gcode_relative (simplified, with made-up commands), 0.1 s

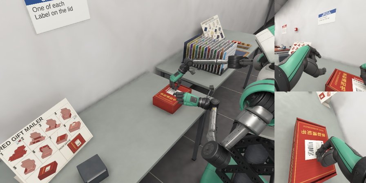R 590 -84 89, -3 -3 -100, 61 79 -4, 0, tips 14 36 121, 23 46 124, 5 47 124, -10 42 59, -21 41 53. L 483 108 190, 87 -22 -45, -48 -63 -61, 26, tips 15 -18 124, 15 -75 125, 6 -44 74, -10 -41 66, -21 -39 59. Base. Camera 97 1002 930, 50 -63 -59, -81 -59 -6

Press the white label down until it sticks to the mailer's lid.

T1 G91 G1 X-1.5 Y0.2 Z0.4
T1 M100 (thumb) 0.7 3.7 -1.6
T1 M100 (index) -1.1 -2.3 -0.7
T1 M100 (middle) -0.5 -2.2 -0.8
T1 M100 (ring) 0.1 0.5 -2.3
T1 M100 (little) -0.2 0.5 -1.2
T2 G91 G1 X0.0 Y0.0 Z0.0 A0.0 B0.0 C0.0 S25.6
